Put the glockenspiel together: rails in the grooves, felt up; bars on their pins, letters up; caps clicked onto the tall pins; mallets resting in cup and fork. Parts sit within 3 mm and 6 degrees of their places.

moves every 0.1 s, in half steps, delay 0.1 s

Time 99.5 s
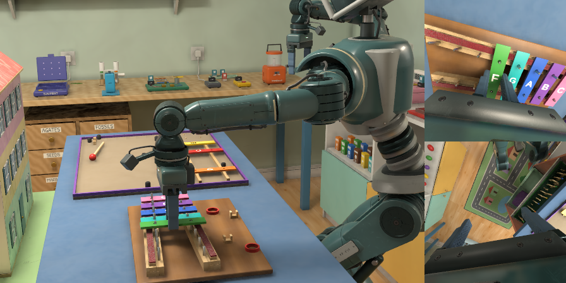C515 R573571740501600500447500415110e640528769 L479615515500600498480501598025e554554526

L500508500
hold
hold
hold
L500500500498500501510
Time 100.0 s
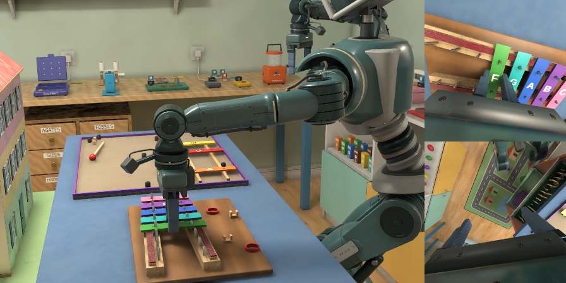C515 R572571740501600500447500415110e640528769 L479616515500600498480501598025e553554526

L500500500498500501506
hold
hold
L500486500e502506499
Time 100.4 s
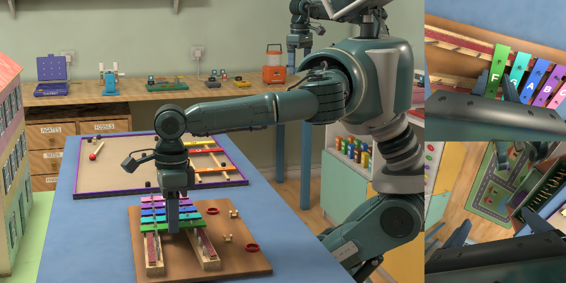C515 R573571740501600500447500415110e640528769 L479616515499600498480502598031e554554526

L500460500
L502438518
L503430552
L503442586502500499500
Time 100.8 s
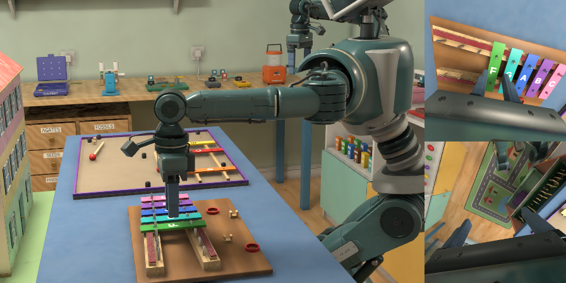C515 R573571740501600500447500415110e640528769 L479605520499600497480502598031e555553526

L502468614e490502501
L501490631e484506503
L501498635e470508506
L503500635501500497500
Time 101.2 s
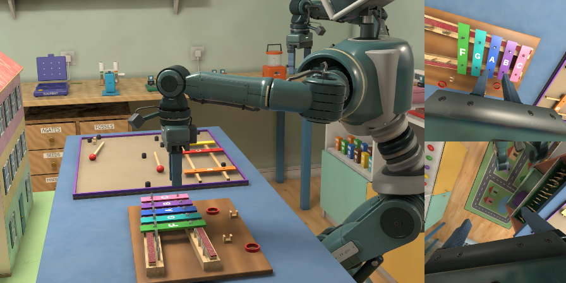C515 R573571740501600500447500415110e640529769 L479601542499600498480502598031e554553526

L503500635
L503502635
L503500635
L502500633502500499500
